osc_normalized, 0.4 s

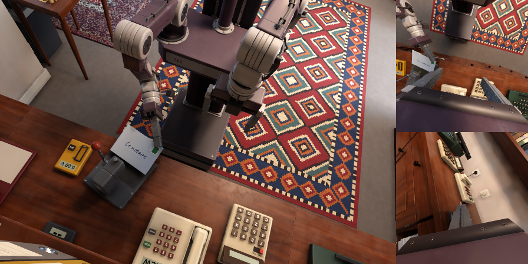R 483 -60 80, 83 51 -25, 33 -9 94, 2. L 452 129 349, 0 0 -100, 0 100 0, 110. Camera 822 94 948, -45 -4 -89, -33 94 13

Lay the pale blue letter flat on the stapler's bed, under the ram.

[0.270, -0.079, -0.101, -0.014, 0.000, -0.015, 1.00, 0.000, 0.000, 0.000, 0.000, 0.000, 0.000, -1.00]
